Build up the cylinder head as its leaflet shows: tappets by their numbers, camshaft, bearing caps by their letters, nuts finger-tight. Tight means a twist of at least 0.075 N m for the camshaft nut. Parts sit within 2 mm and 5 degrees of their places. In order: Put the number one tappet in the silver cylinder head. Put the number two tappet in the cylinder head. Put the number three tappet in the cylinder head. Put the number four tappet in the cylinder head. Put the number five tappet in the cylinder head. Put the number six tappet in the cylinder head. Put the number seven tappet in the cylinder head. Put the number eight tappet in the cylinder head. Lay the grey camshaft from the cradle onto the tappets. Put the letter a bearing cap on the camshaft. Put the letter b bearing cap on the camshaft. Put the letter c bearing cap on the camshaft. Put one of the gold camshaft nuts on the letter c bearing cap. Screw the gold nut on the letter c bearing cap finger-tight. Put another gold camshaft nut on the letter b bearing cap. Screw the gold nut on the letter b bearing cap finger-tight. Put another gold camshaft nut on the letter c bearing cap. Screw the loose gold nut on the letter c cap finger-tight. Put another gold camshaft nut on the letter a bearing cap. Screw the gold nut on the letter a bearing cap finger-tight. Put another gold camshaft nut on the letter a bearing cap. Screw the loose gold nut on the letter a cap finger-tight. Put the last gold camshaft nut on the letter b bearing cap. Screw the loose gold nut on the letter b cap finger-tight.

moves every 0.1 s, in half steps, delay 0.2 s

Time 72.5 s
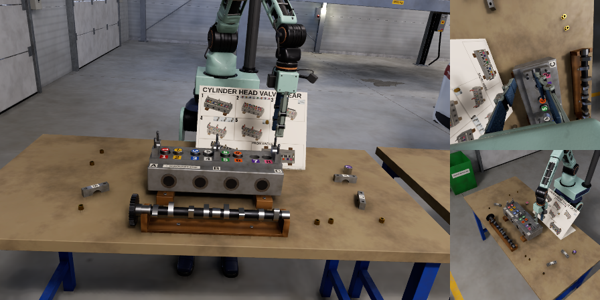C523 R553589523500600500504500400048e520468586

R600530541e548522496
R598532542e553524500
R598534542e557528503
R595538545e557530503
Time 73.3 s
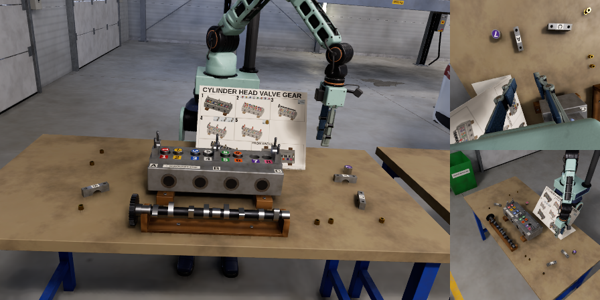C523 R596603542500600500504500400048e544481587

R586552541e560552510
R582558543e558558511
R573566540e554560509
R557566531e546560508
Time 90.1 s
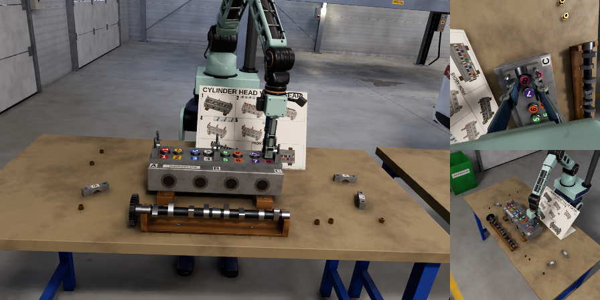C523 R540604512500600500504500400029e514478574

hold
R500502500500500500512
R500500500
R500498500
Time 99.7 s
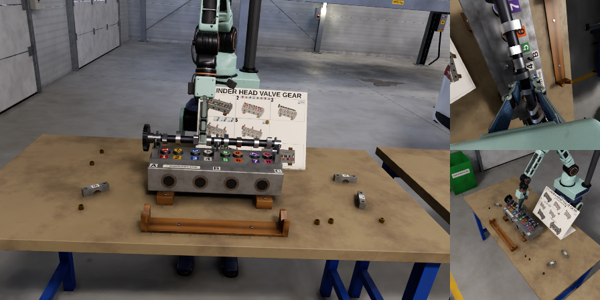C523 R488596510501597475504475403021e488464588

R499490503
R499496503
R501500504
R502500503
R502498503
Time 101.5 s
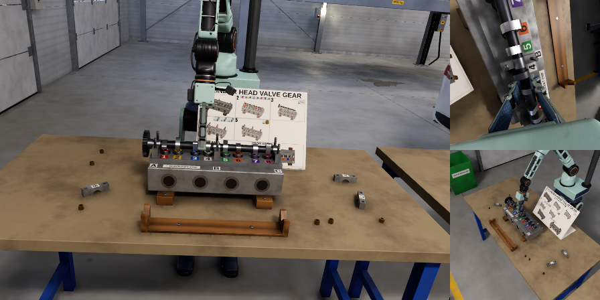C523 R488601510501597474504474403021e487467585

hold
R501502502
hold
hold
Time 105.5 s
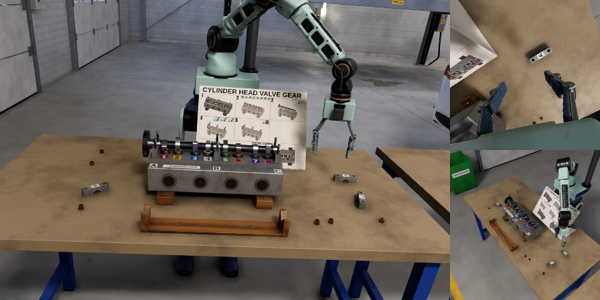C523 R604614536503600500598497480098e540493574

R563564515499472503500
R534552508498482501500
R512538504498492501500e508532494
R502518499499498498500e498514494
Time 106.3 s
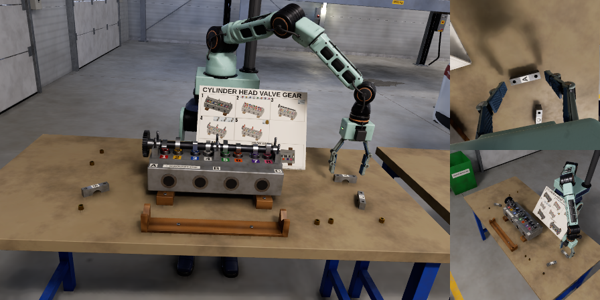C523 R618629539500600500600500500098e552511573

hold
hold
R499514498
R499528498500500500489
R500530500
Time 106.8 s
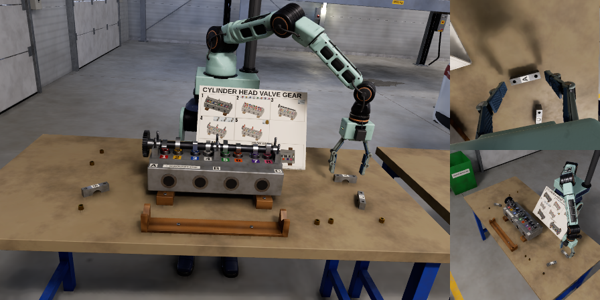C523 R617631539500600500600500500098e552511573

R500520500
hold
R500502500
R500500500500500500468
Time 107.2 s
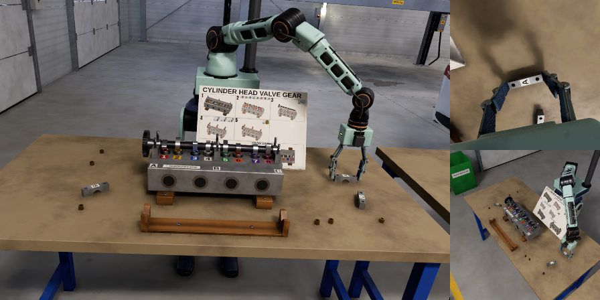C523 R617634539500600500600500500087e553515573

hold
hold
hold
hold
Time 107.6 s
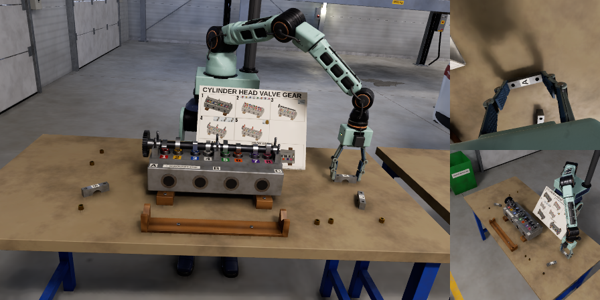C523 R618634539500600500600500500080e553515573

hold
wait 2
R497476499500502500500
R489450498500506500500
R463430496500516500500
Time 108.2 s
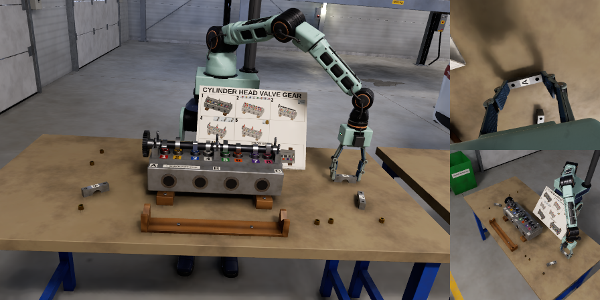C523 R617633539500600500600500500079e553513573

R435426493500522500500
R416426489500526500500
R408432489501528502500e433422504
R406438489503528501500
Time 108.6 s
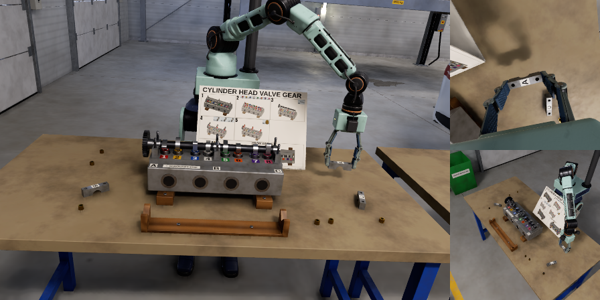C523 R605617538501600499599499485079e543496574

R403440488503526501500
R400444488501526502500
R402448487501526502500
R400448483501528502500
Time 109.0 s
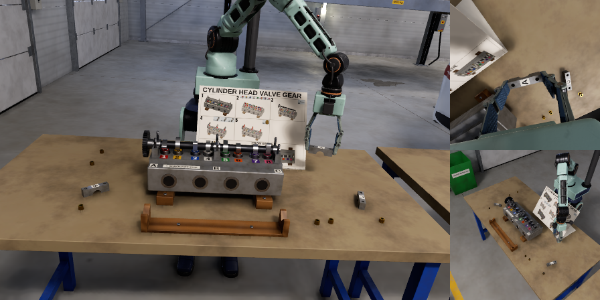C523 R584605535501600499594499466079e528481577

R397448483501528502500
R397452483501528502500
R400456483501526502500
R397456483501526502500e445468525
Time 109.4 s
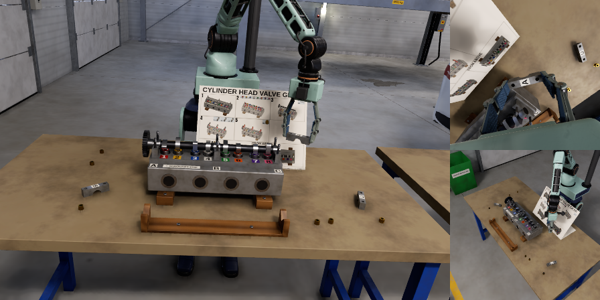C523 R563594531501600499585499447079e515470583

R394458482501526502500
R396462481501526502500
R397462480500526500500
R397466480500526500500
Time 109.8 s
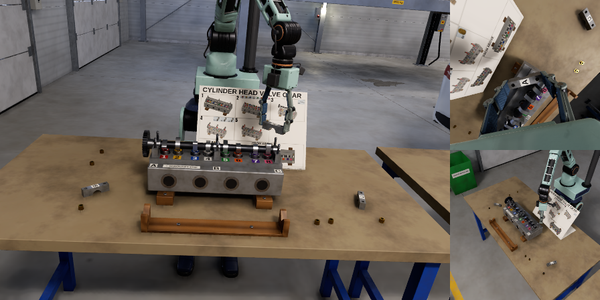C523 R540585527500600499573499431079e504463589

R392468479501526502500
R395472479501526502500
R392474479500526500500
R391478477500526500500
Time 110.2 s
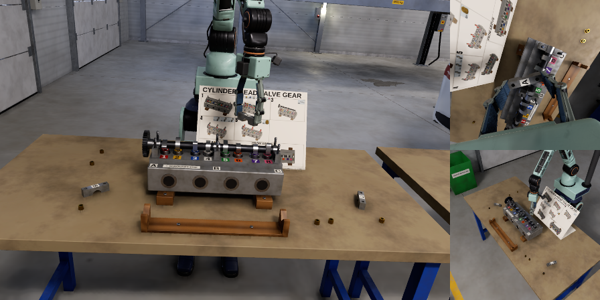C523 R517578523500600500558500418079e496460594

R390482476501528502500
R392488476499526503500e464508493
R392492476498526501500
R390498476498526501500
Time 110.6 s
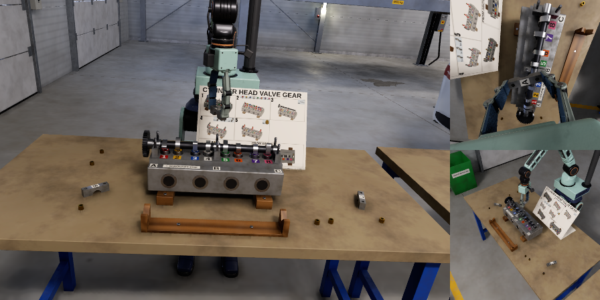C523 R493574517500600500540500408079e489460594

R387506475500528500500
R392518476500526500500
R395526477499526503500
R406540479499526503500
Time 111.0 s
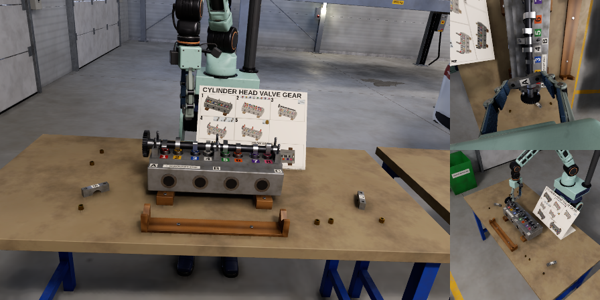C523 R469575512501600500521500402079e481465589

R427550484498522501500
R454548490498514501500
R482534495498508501500
R499516498
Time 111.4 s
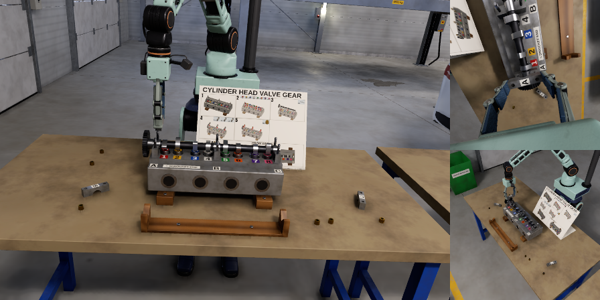C523 R453585508500600500505500400079e474472582

hold
hold
hold
hold
R500502500
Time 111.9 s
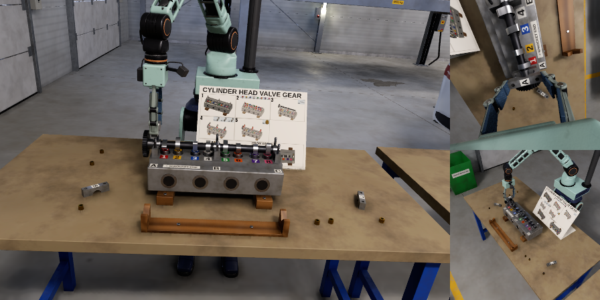C523 R453587508500600499504499400079e474473582

R500506500
R500508500
R502510499
R502510499
R500512500
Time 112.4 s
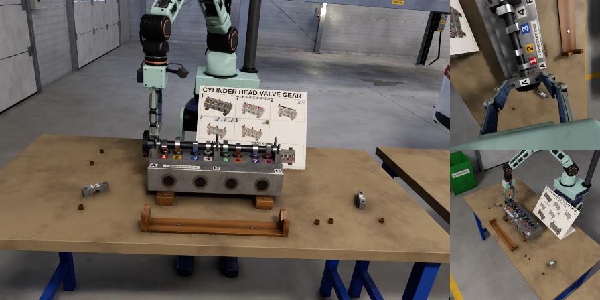C523 R453589508500600499504499400079e474474581

R498512501
R500512500
R500510500
R500510500499500503500
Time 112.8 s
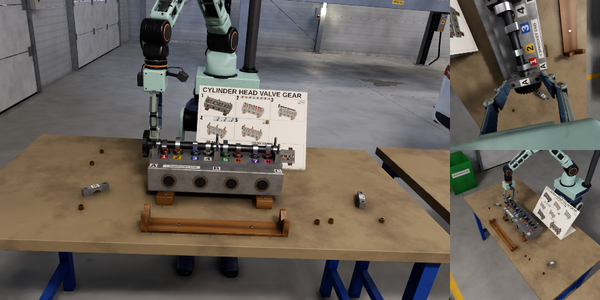C523 R453591508500600499504499400079e474475580

R498510501501500504500
R500510500501500504500
R499512498
R498512501
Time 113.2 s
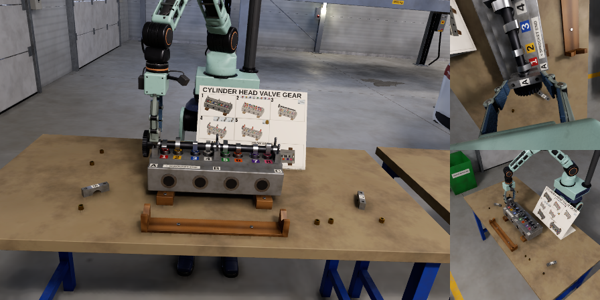C523 R453593508497600500504500400079e475475579

R498510501
R498510501501500497500
R499512498499500496500
R499510498
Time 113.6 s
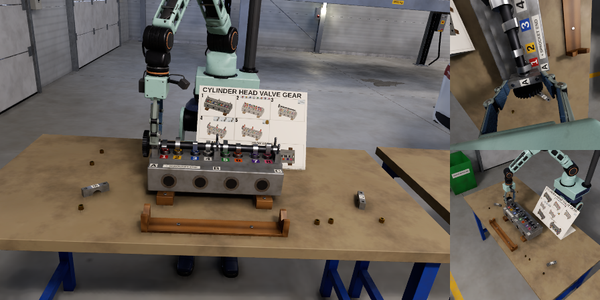C523 R453596508498600500504500400079e474477578

hold
hold
R500502500500500500512
R500500500
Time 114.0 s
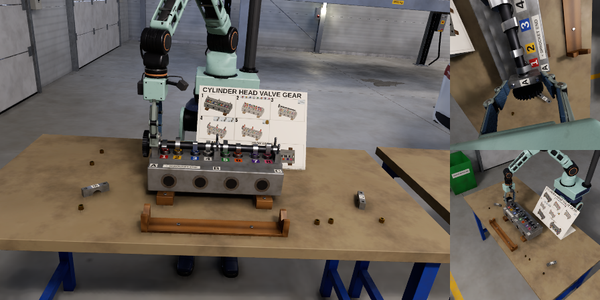C523 R453597508500600500504500400079e473477578

R501498502
R501498502
hold
hold
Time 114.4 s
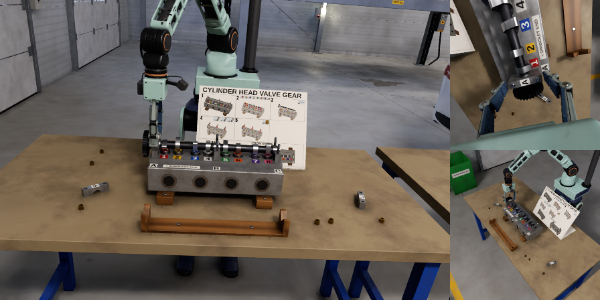C523 R453597508500600500504500400091e473477578

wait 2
R500478500e495492511
R497456499500502500500
R483444492500510500500
R464446483500520500507
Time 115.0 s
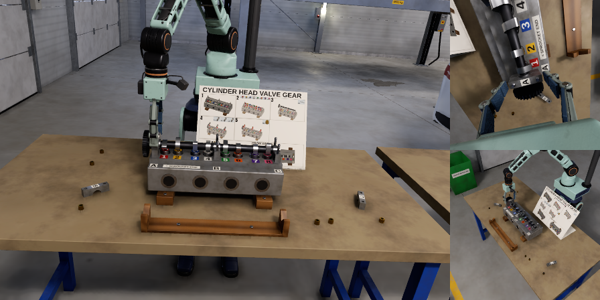C523 R452592508500600499503499400092e473475580

R437468475500528500500
R416496472500534500500
R413528474502536499500
R417550477500536500500
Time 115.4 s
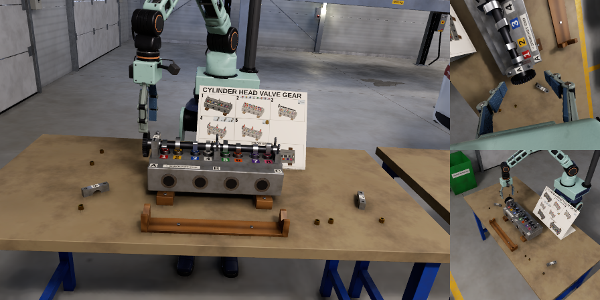C523 R443584504499600500487499401099e470479578

R423564479498536501500
R432570481498536501500
R439578481498536501500
R444582482498534501500
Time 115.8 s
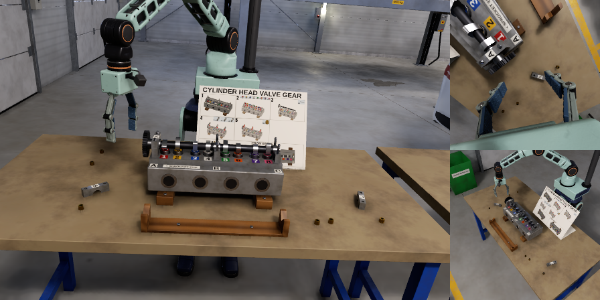C523 R425595499500600500461500408098e461494570

R450584483498534501500
R453588484498536501500
R460586484498534501500
R472578487498528501500
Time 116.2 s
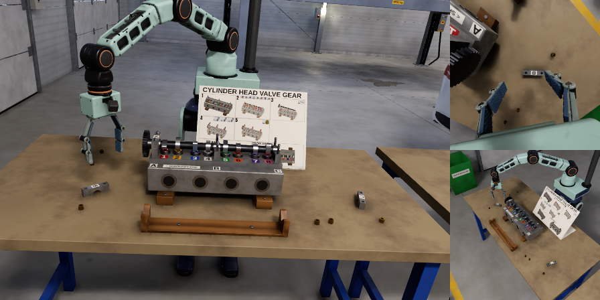C523 R414613495501600501438501422099e455515564

R483558492497520502500
R494536494498512501500
R498514497
R499506498
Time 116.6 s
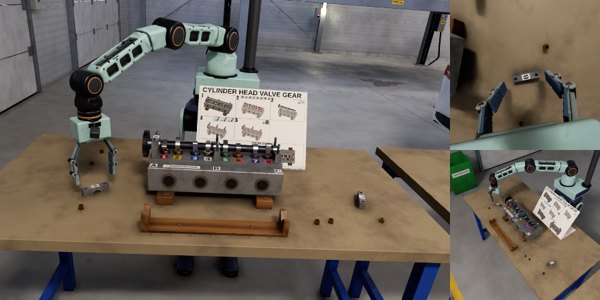C523 R408628493501600500424500435099e453530563

R500500500498500501500
hold
hold
hold
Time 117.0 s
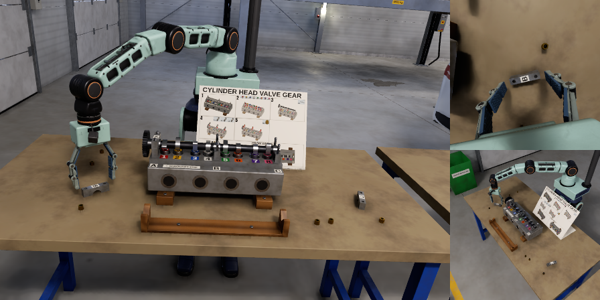C523 R408629493500600499423500436099e453530563

hold
R500508500500502500500
R501518502
R501522502500502500500
R500518500500502500489
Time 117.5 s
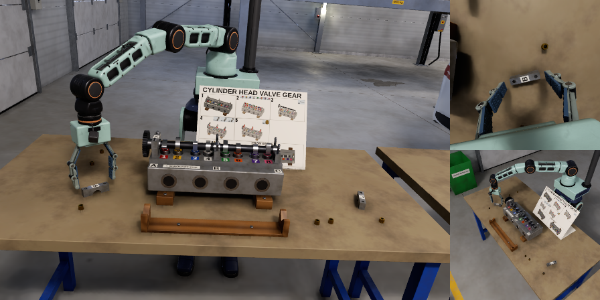C523 R408630493500600499423500436098e453531563

R499514498
R498514501
hold
hold
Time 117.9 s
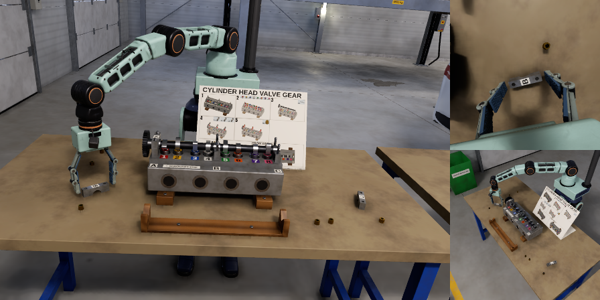C523 R408634493500600500422500437088e453534563

R502498499500500500468
R502500499
hold
hold
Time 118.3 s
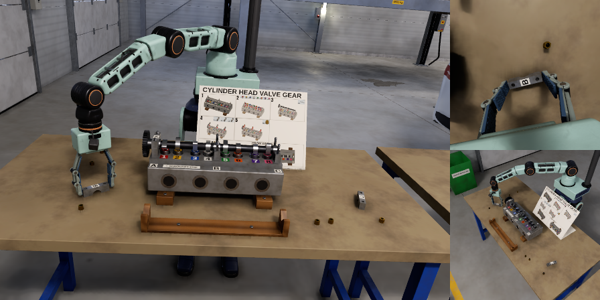C523 R408634493500600500422500437080e453534563

hold
hold
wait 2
R500478500500498500500
R503452501500496500500
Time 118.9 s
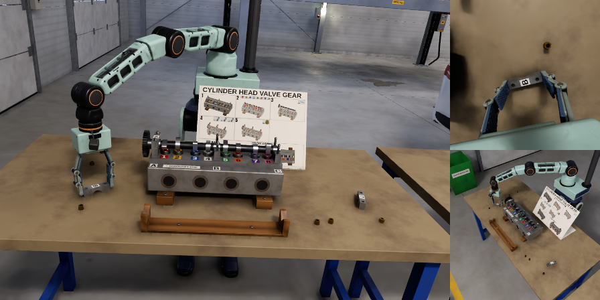C523 R408634493500600500422500437079e453534563

R512422504500488500500
R524408508500482500500
R533400509500478500500e516398513
R541400514502478499500e519402521
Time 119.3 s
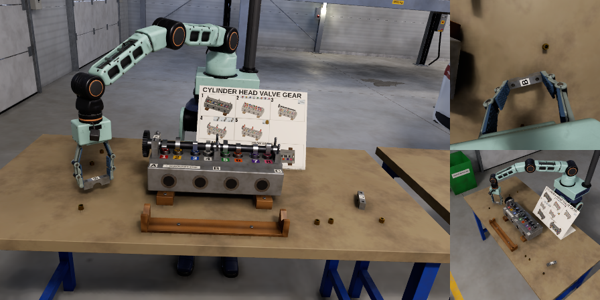C523 R410623493500600499426499432079e455518564

R544404516502478499500
R549408515502478499500
R556414515502478499500
R564416517502478499500
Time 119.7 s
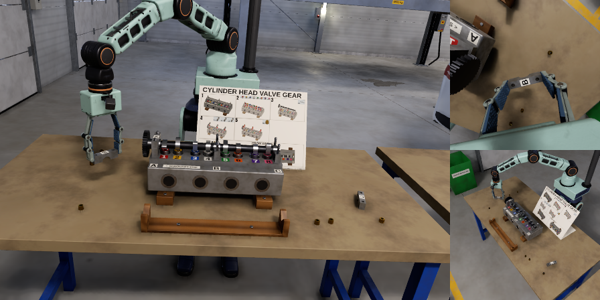C523 R419602496500600499439499421079e460498569

R573426519502478499500
R582436517502478499500
R589450517503478501500
R595458516502478499500
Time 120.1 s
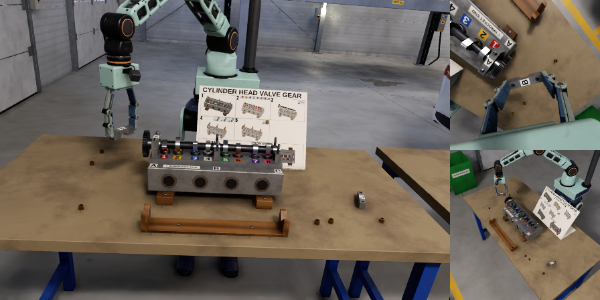C523 R433585500500600499453499412079e469481576

R599468515502478499500
R599478515502478499500
R604488515502478499500e534468523
R607492515502478499500e533474521
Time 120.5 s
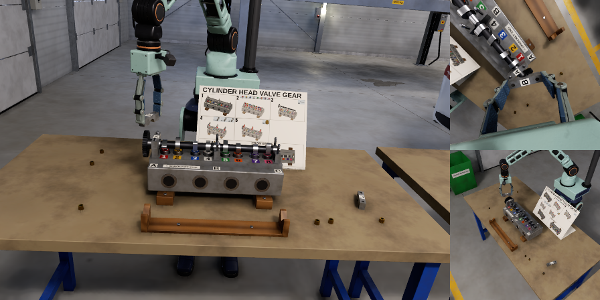C523 R454577504500600499468499405079e480471582

R604498515502478499500e534480515
R604504512502478499500
R603512510500478500500
R600522512499478498500
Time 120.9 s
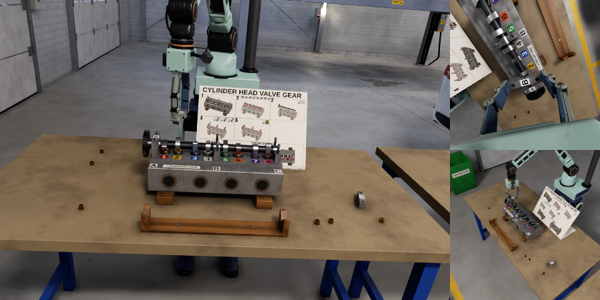C523 R479576508500600500486500401079e487466585

R586534510499480498500
R565544507502484499500
R537542504502488499500
R513532501
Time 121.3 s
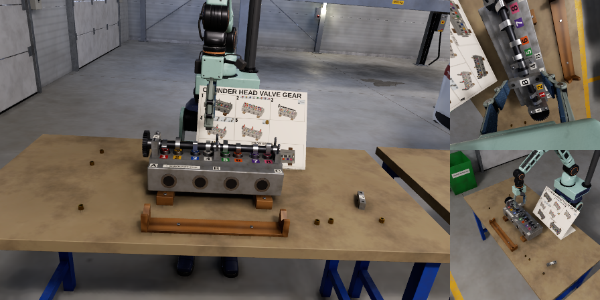C523 R497581510500600500500500400079e494467584

R503514501
R500504500
R500500500
hold
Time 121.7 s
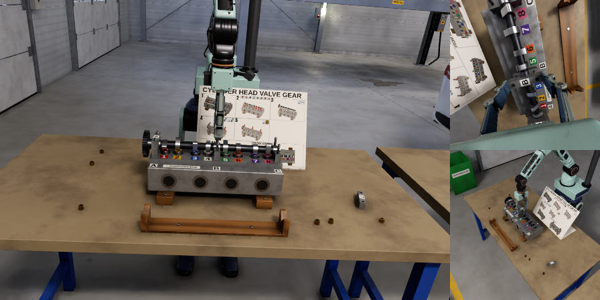C523 R500587510500600500504500400079e494468582

hold
R500502500
R500504500
R500508500
R500510500
R500510500
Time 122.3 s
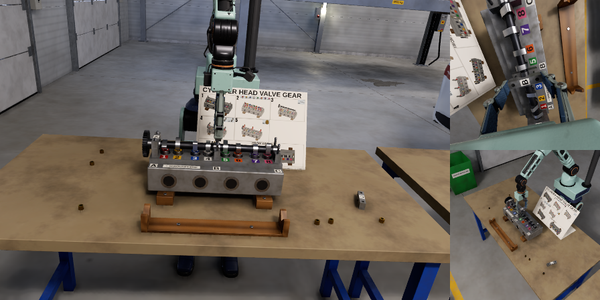C523 R500588510500600500504500400079e494468582

R500510500
R500510500
R500512500
R500512500
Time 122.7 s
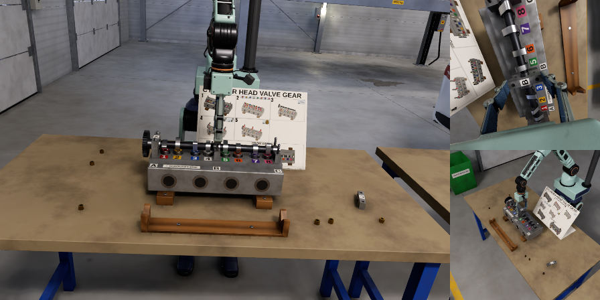C523 R500590510500600500504500400079e494469581

R500512500
R500510500
R500510500
R500510500
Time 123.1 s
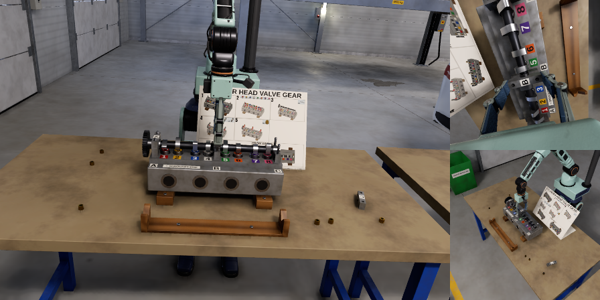C523 R500593510500600500504500400079e494470580

R500512500
R500512500
R500512500
R500510500
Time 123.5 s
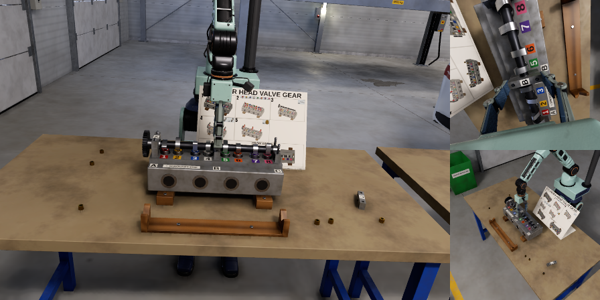C523 R500596510500600500504500400079e494471579

R500506500
R500504500
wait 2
R500502500500500500512
R500500500
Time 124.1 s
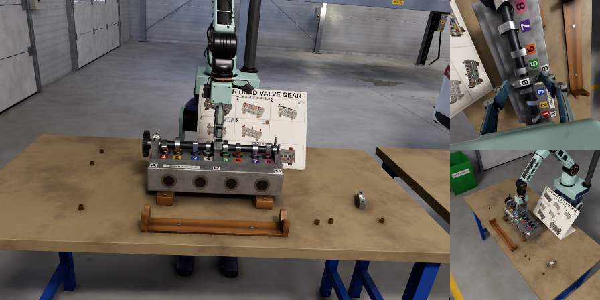C523 R500597510500600500504500400079e494472578

hold
hold
hold
hold
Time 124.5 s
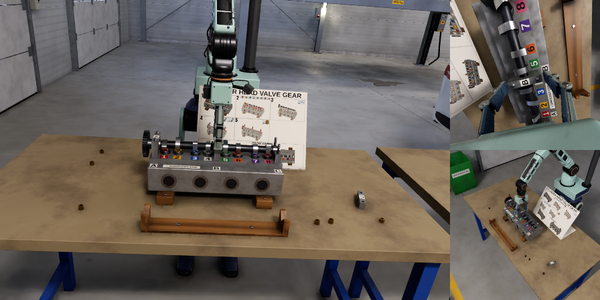C523 R500597510500600500504500400091e494472578

hold
R500478500
R503454501
R522436500499502498500e501476526
R545434499501504497507
R572450495501506497500
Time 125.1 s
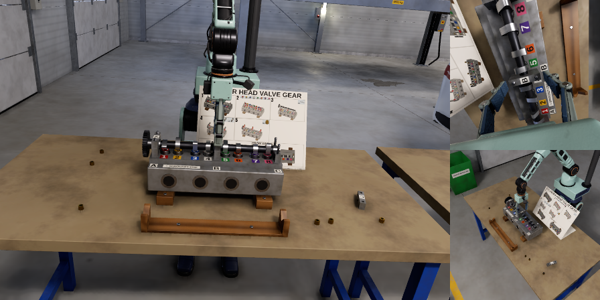C523 R501590510500600500504500400091e494468582

R595472494501506494500
R605496495501506494500
R606510493501506494500
R605520495499506496500
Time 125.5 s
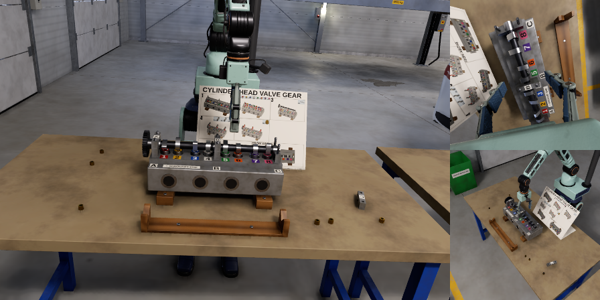C523 R517581509504600500499500400098e501467583

R605526495499506496500
R602530494498506494500
R601534492498506494500
R598536492498506494500e538536474
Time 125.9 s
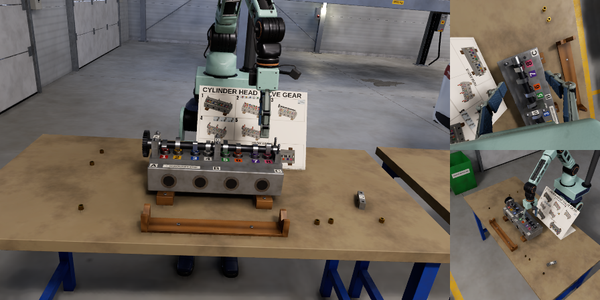C523 R540585508507600500495500400098e511472579

R598536492498506494500e538538474
R601538492498506494500
R598540492498506494500
R595542494498506494500
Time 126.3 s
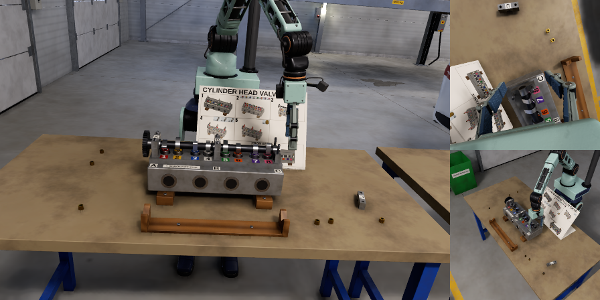C523 R562593507510599499490500401099e520480574

R596544493498506494500
R595544491499506496500
R596546493498506494500
R594548492497506495500
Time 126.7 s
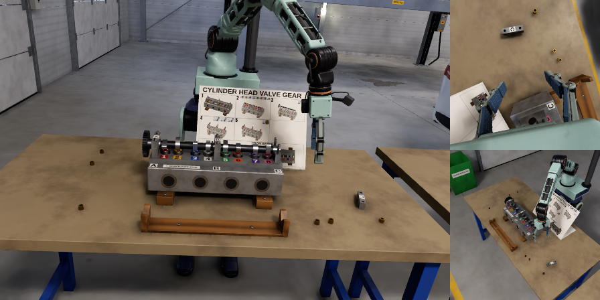C523 R583602505514599498485501401099e532492570

R591548492497506495500
R591554492498506494500
R586558492498506494500
R575562493497506495500
